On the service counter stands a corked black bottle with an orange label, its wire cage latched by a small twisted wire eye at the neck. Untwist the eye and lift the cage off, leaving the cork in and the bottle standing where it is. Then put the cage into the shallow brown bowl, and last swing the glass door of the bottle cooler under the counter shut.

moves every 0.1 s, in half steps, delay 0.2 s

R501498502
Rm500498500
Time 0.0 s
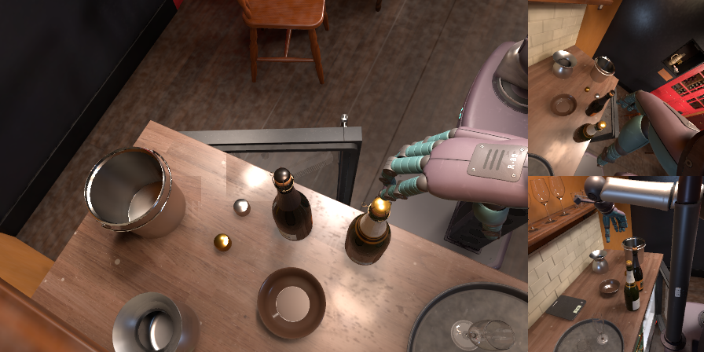C566 R533607284500600500412500547096t515488623i521606624m504606625r487607622l472604602e599570352

Ri498500500m500481499r500489501l500498501
Ri496500500m500456485r500458494l502476507
Ri495500500m502444462r502436467l506446496
Rm502457456r503447447l507438468
Ri498500500m502481467r502475452l504461454
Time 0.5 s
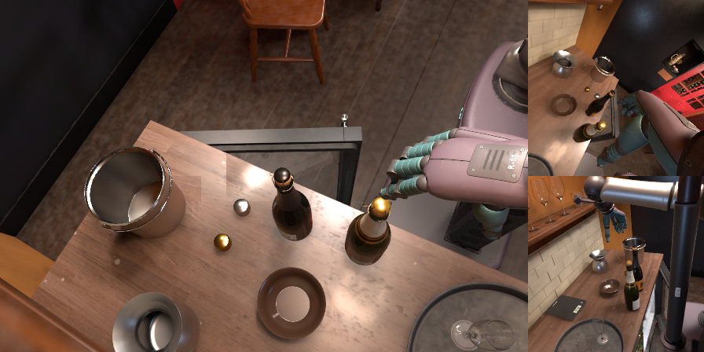C566 R533607284500600500412500547081t515488623i518606624m504563611r488565615l474579609e599570352

R502500504m501495486l501487464
Rm500498493l501500485
Rt500501500i499499500m500500495r500500498l501500494
R492508510498502501500t500511501i499489501l501500496
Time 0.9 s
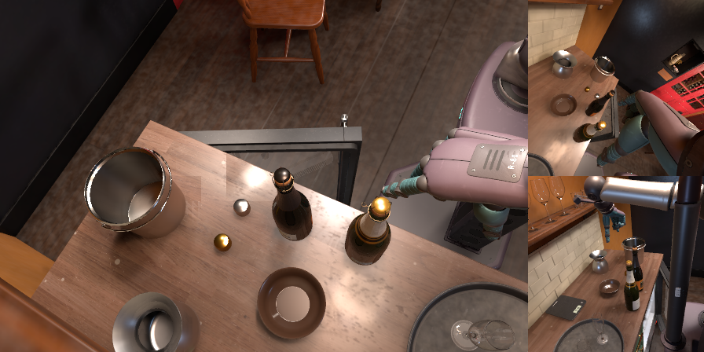C566 R533607284500600500412500547071t515488623i516605624m506543578r490540567l478539564e599570352

R475522523496504502500t500512501
R451540541494506505500t500514499i500485496
R428558558490508507500t500512494i500487489
R409572571486510509500t500513486i501486483
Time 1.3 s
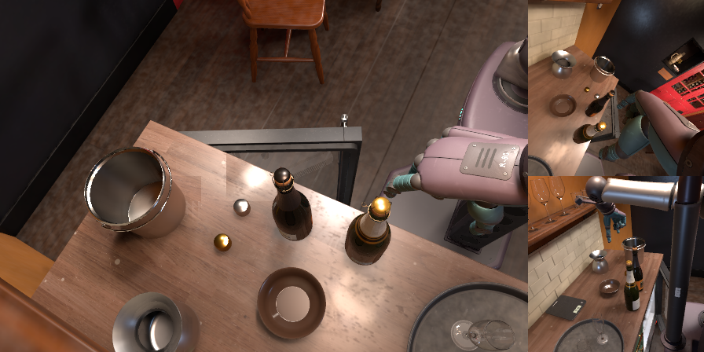C566 R531610286499600499413500548053t515500624i515592625m506544574r490540567l479539560e599569353

R399580582485512509500t501511484i501494490
R393582587485512509500t500504491i501497493
R388582592485514509500t500501497i499500500
R387580594485514511500t499505500i500495499m500500499r500501498l500500499
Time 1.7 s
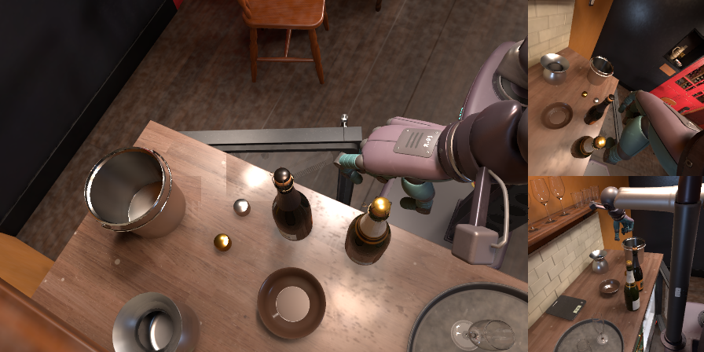C566 R516621297495600492415500553032t516514609i516579610m506544574r490540567l479539560e600569358

R387580594485514511500t500502500i500499500m500499500r500501500
R395580586485512511500t500507498i501494498m500500499r500501498l500500499
R407578574487510510500t501511497i502490496m500500497r500500497l501500497
R428572553488510508500t501514496i502487495m500500497r500500497
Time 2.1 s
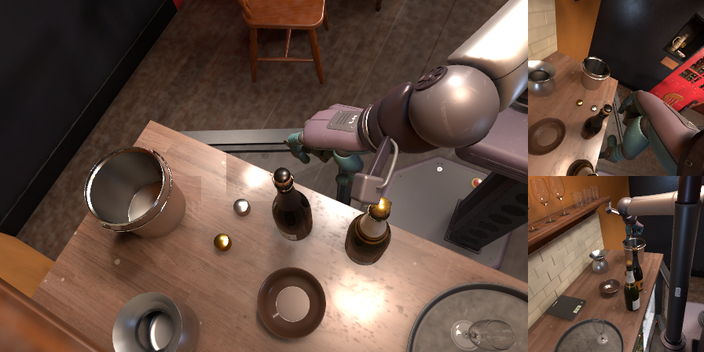C566 R500632309489598486419500558028t515517609i516577609m506543574r490540566l478539559e598569359

R452560533492508506500t500495499i499505500m500500502r500500502l500500501
R474544516r500500502l500500502
R490524507497502503500m500500503r500500502
Rr500500501l500500501
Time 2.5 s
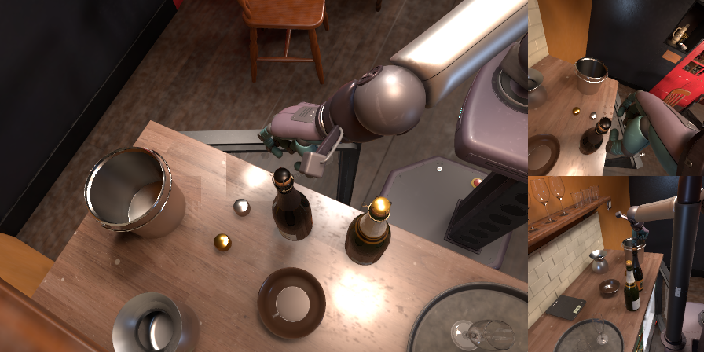C566 R488644317485597480422500563023t516520607i516574607m506544574r490540565l478539559e593570357

Rt500499500i500501500
hold
hold
hold
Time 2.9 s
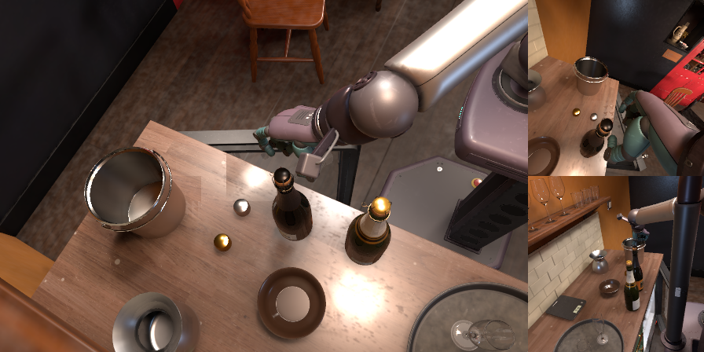C566 R488645317484597480422500563029t516516607i516578607m506544574r490540566l478539559e592570356

hold
R503498503
R505498502
hold
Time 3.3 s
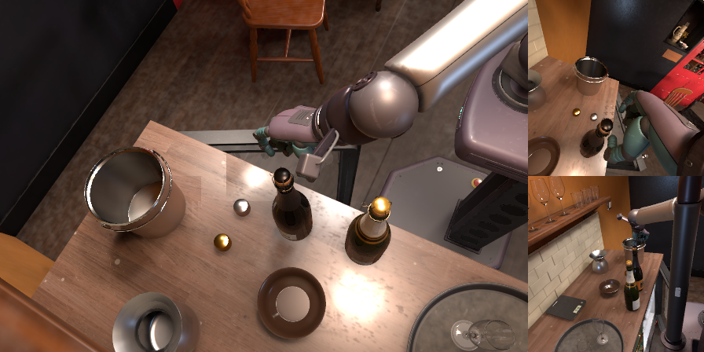C566 R488645317484597480422500563029t516516607i516578607m506544574r490540566l478539560e592570356

hold
R503498503
hold
hold
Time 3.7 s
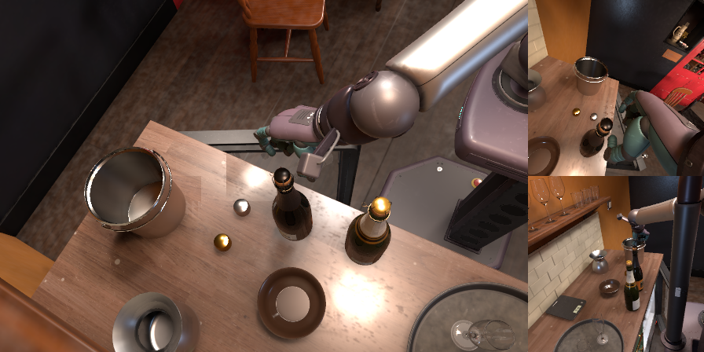C566 R488645317484597480422500563029t516516607i516578607m506544574r490540566l478539560e592570357

R500508500
R497520497
R493534494500498500500
R492542493
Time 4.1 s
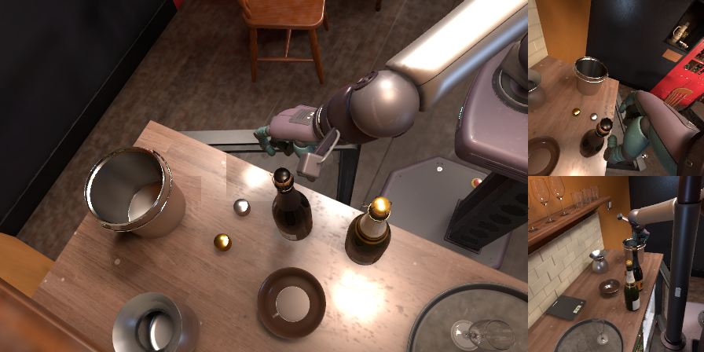C566 R488646317484597480422500563029t516516607i516578607m506544574r490540566l478539560e592570356

R492540493
R493536494500498500500
R494528496
R497520497
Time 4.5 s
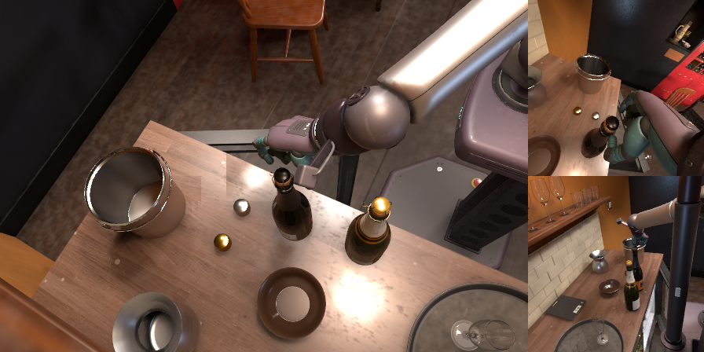C566 R486653316484597480422500562029t516516607i516578607m506544574r490540566l478539560e589571354

hold
hold
hold
R502502499500498500500t501505499i501495500
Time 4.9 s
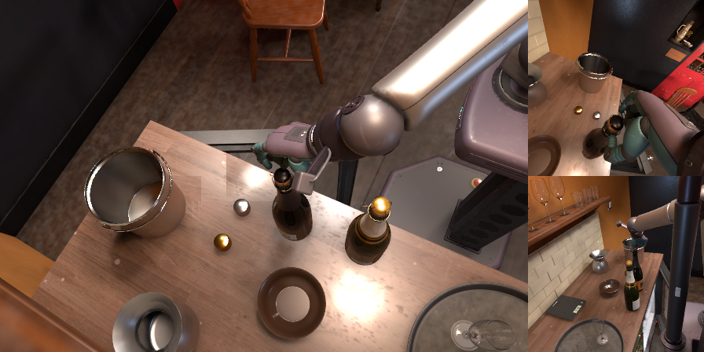C566 R485655316484597480421500562029t516516607i516578607m506543574r490540566l478539560e588572353

hold
Ri500495500
Rt500503500i500495500
Ri500495500
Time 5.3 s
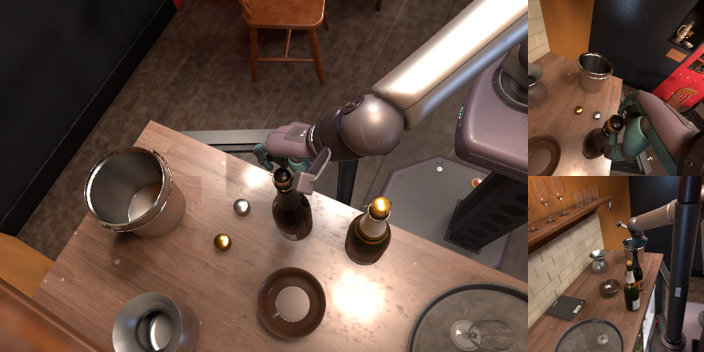C566 R485655316484597480421500561023t517520606i517573608m506543573r490540566l478539560e588572353

Rt500502500i501495500
Rt500502500i500495500
Rt501504500i501495500
Ri501495500
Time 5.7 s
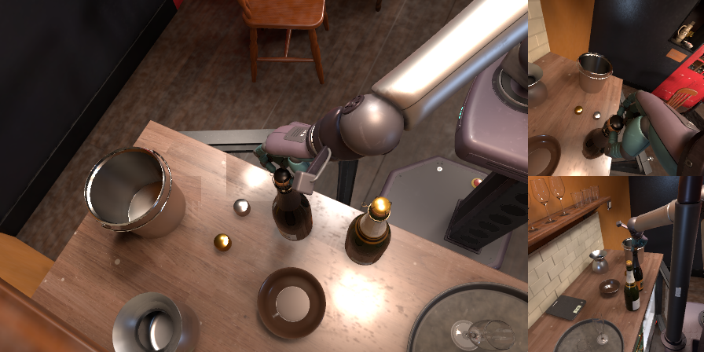C566 R485655316484597480421500561017t517523606i517567608m506543573r490540566l478539560e588572353

Rt501504500i501495500
Rt500503499i500496498m500500501
Rt501511496i502489494m500500498r500500497l501501498
Rt501518492i503483489m500500497
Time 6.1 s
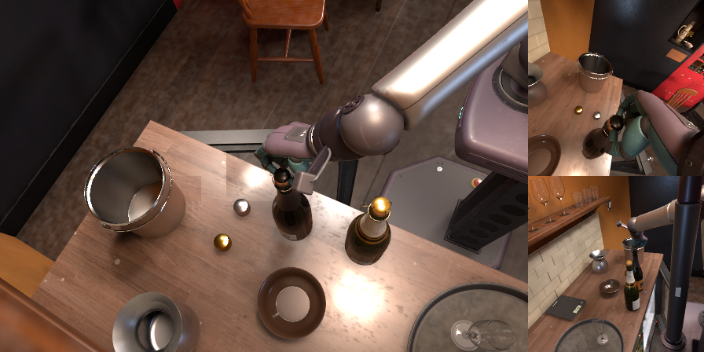C566 R485655316484597480421500561013t517525607i518564608m506543573r490540566l478539560e588572353

Rt502519491i504481489r500500497l501501497
R503502501t502521490i504479488m500500497r500500497l501500498
R503502501500506500500m500500497r500500497l501500498
R503502501500510500500m500500497l500500498
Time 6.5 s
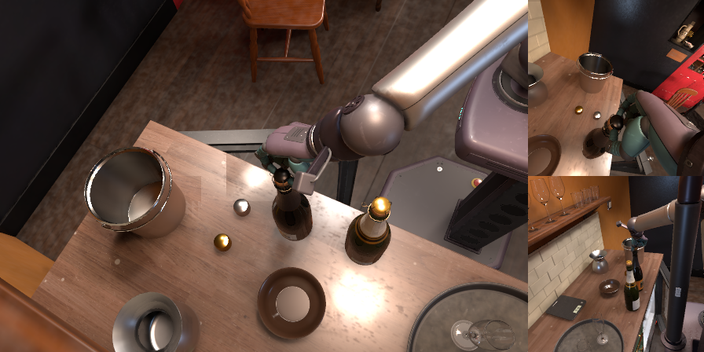C566 R485655316484597480421500561013t517526607i518565608m506543570r490540563l479540557e588572353

R502502499500518500500m500500497r500500497l500500498
R502502499500524500500
R502502499500532500500m500500497r500501497l500501498
R502502499500536500500
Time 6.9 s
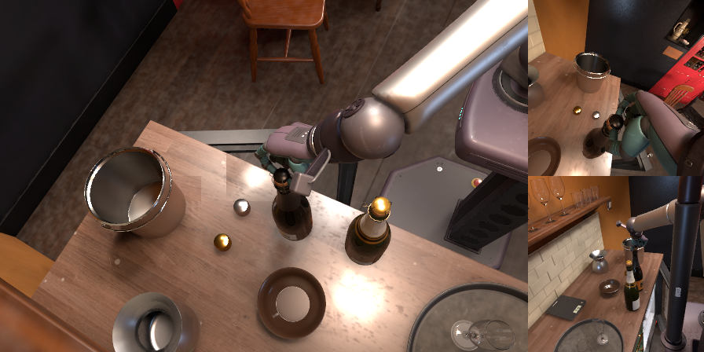C566 R485655316483597481424500565013t517527607i519565609m506544567r490540560l479540554e587572352

R503502501500540500500
R503502501501542502500m500501498r500501498l500501498
R501502502501540502500t506520491i502478486
R503502503500536500500
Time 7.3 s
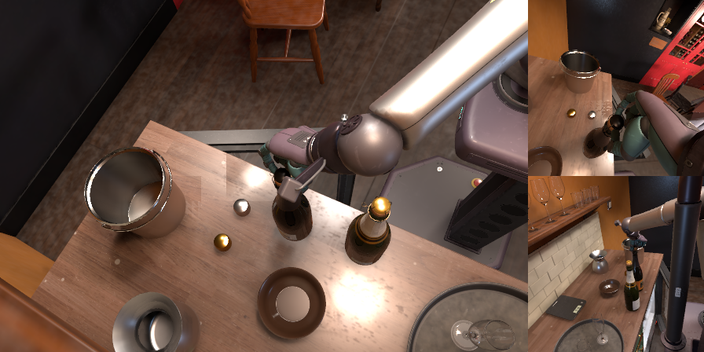C566 R485655315480597484440500580012t513528606i520565609m506544564r490541557l478541552e585574348

R503502503500530500500r499501499
R503502503500524500500
hold
hold
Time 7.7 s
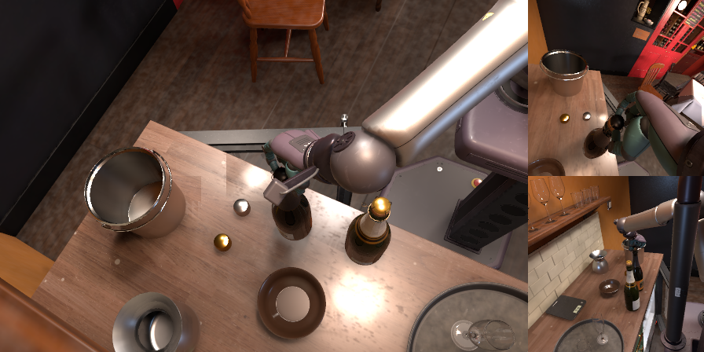C566 R485655316477596488454500589012t513528606i520565609m506545563r490542556l478542551e583576344

Rt509519491r500501500
R503502501500504500500
hold
hold
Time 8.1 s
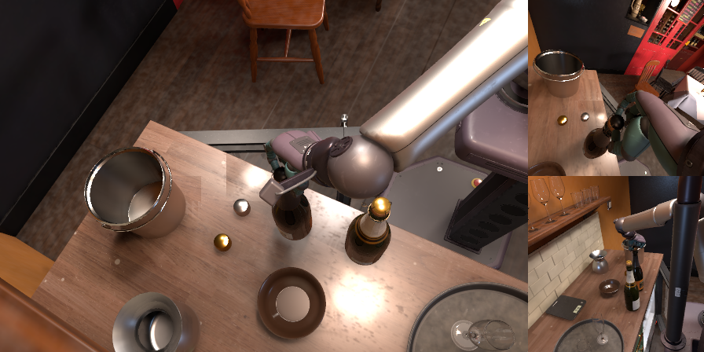C566 R485655316476596488456500590012t514528606i519565609m506545563r490543556l478542551e582576344

hold
R503502501502508499500
R503502501502514499500
R503502501500520500500
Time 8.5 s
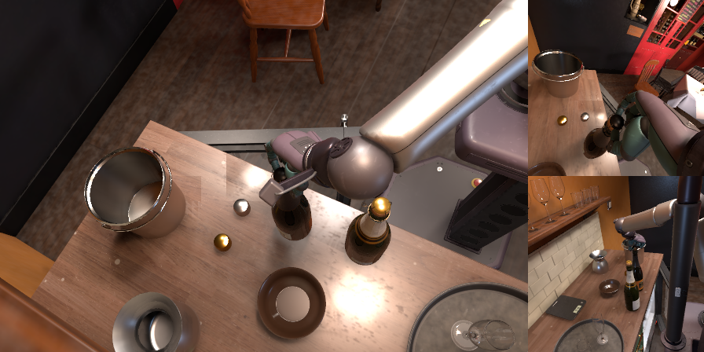C566 R485655316476596489457500590012t515527606i519565609m506545563r490543556l478542551e582576343

R503502501500520500500
R503502501500516500500
Rt509520491
hold
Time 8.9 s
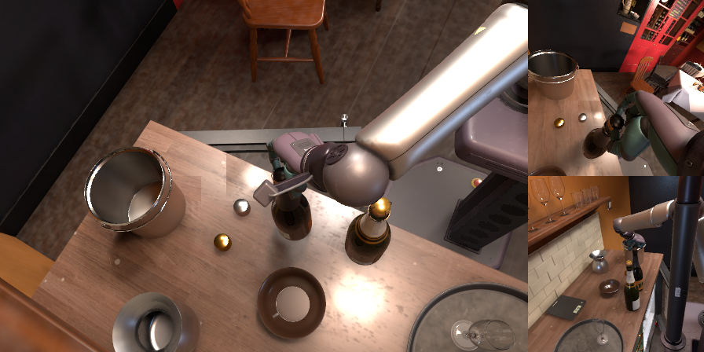C566 R485655316476597491465500594012t515527606i519565609m506545563r490543556l478542551e580578341

hold
hold
hold
hold
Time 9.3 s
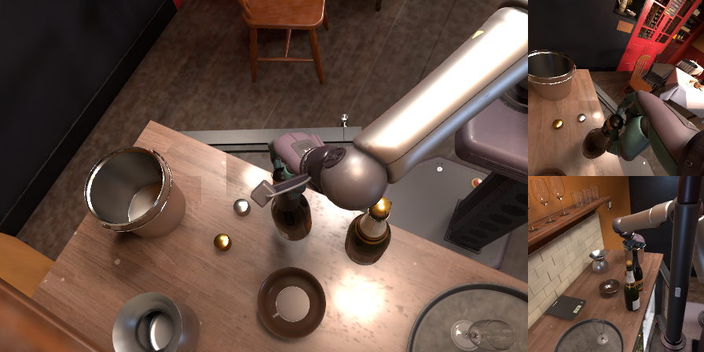C566 R485655316475597492467500594013t516527607i519565609m506545563r490543556l478542551e580578341

Rt504511496i501488494
Rt499500500i500499500
Rt499498500i500502500
Rt499495501i500504500
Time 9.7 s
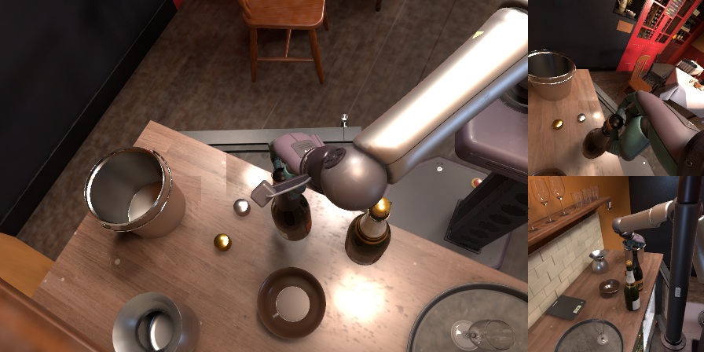C566 R485655316475597492467500594013t516527607i519565609m506545563r490543556l478542551e580578341

Rt500490500i499512499m500499503r500499502l500499501
Rt499487501i497514499m500500506r500500504l500500503
Rt500493500i498509499m500500506r500499504l500499503
Ri498503499m500500506r500498506l501498506
